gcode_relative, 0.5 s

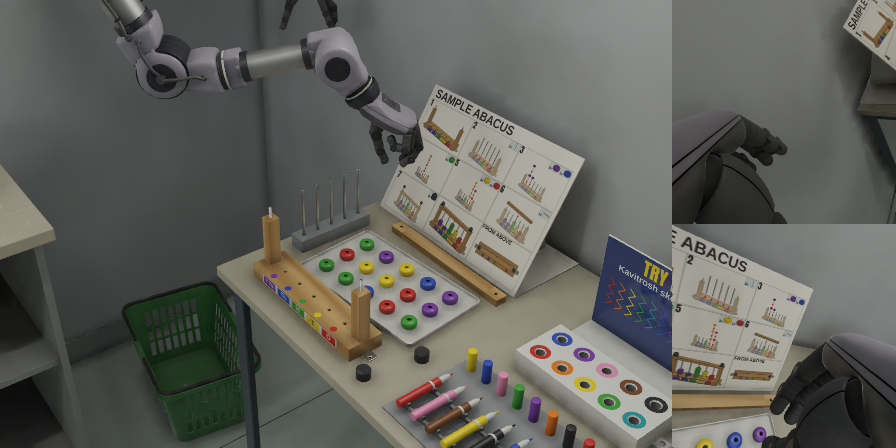R 603 -255 284, 0 0 -100, 100 0 0, 18, tips 15 30 124, 22 63 125, 5 64 125, -11 40 66, -27 37 59. L 425 337 315, 0 0 -100, -100 0 0, 96, tips 15 12 123, 26 -105 124, 5 -106 125, -16 -106 122, -40 -102 103. Base. Camera 505 -1664 1073, -1 83 -55, 100 0 0

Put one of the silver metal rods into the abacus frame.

T1 G91 G1 X0.0 Y0.0 Z0.0 A0.0 B0.0 C0.0 S18.5
M100 (base) 28.2 -51.2 13.9
